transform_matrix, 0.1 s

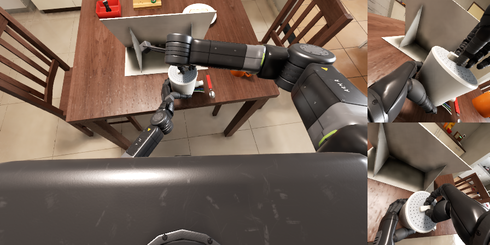R 475 -7 152, 1 0 -100, 97 -24 1, 7, tips 8 35 123, 21 53 125, 11 61 126, -14 57 123, -27 52 109. L 471 -3 40, 60 -72 -36, -77 -64 0, 96, tips 3 11 121, 23 -103 123, 5 -101 125, -13 -119 114, -28 -115 94. Base. Camera 51 -1 656, 37 -1 -93, -3 -100 0
right matrix: 0.237 0.972 0.009 0.475 0.972 -0.237 0.001 -0.007 0.003 0.008 -1.000 0.152; gripper: 0.007; thumb: 0.008 0.035 0.123; index: 0.021 0.053 0.125; middle: 0.011 0.061 0.126; ring: -0.014 0.057 0.123; little: -0.027 0.052 0.109
left matrix: 0.230 -0.770 0.595 0.471 -0.273 -0.638 -0.720 -0.003 0.934 0.003 -0.357 0.040; gripper: 0.096; thumb: 0.003 0.011 0.121; index: 0.023 -0.103 0.123; middle: 0.005 -0.101 0.125; ring: -0.013 -0.119 0.114; little: -0.028 -0.115 0.094
base: 0.000 0.000 0.000

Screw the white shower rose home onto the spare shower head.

right matrix: 0.329 0.944 0.000 0.474 0.944 -0.329 0.001 -0.007 0.001 -0.001 -1.000 0.149; gripper: 0.000; thumb: 0.027 0.080 0.095; index: 0.020 0.031 0.114; middle: 0.005 0.040 0.115; ring: -0.012 0.047 0.118
left matrix: 0.233 -0.764 0.602 0.472 -0.272 -0.645 -0.714 -0.002 0.934 0.003 -0.358 0.040; gripper: 0.083; thumb: 0.006 -0.028 0.125; index: 0.021 -0.083 0.125; middle: 0.004 -0.079 0.124; little: -0.028 -0.115 0.093
